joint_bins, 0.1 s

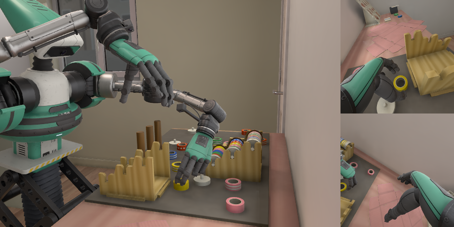R joints 120 50 -82 99 -100 88 -132, 553 -184 1159, 0 0 -100, 100 0 0, 96, tips 15 -12 123, 21 106 124, 4 106 125, -13 107 122, -28 104 102. L joints 94 19 -95 52 133 -71 -44, 557 6 899, -40 -9 -91, -24 97 1, 58, tips 15 -10 124, 23 -84 126, 6 -83 125, -10 -40 67, -21 -39 60. Torso joints 226. Base. Camera 878 -763 1260, -41 89 -20, 91 41 -4

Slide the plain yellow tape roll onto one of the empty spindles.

128 128 128 128 128 128 128 255 128 128 128 128 128 128 128 128 128 128 128 128 128 128 128 126 127 128 126 127 129 126 142 128 122 128 128 132 128 127 132 128 128 128 127 128 127 127 128 128 128 128
